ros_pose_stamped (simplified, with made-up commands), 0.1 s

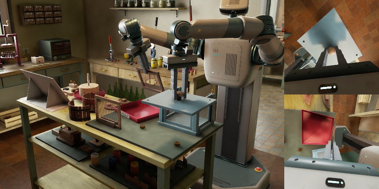R 490 -283 258, -36 7 -93, -92 16 36, 7. L 742 92 255, 0 0 -100, 89 -46 0, 32. Base. Camera 1662 681 611, -72 -62 -31, -65 76 -1
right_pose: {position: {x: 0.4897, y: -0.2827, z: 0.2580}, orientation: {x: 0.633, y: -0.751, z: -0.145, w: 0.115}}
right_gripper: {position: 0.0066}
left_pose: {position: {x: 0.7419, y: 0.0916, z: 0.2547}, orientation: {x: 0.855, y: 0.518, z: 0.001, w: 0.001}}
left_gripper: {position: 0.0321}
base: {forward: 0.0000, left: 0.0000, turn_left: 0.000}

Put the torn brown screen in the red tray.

right_pose: {position: {x: 0.4917, y: -0.2971, z: 0.1930}, orientation: {x: 0.616, y: -0.757, z: -0.171, w: 0.135}}
right_gripper: {position: 0.0005}
left_pose: {position: {x: 0.7414, y: 0.0920, z: 0.2561}, orientation: {x: 0.855, y: 0.518, z: 0.001, w: 0.002}}
left_gripper: {position: 0.0150}
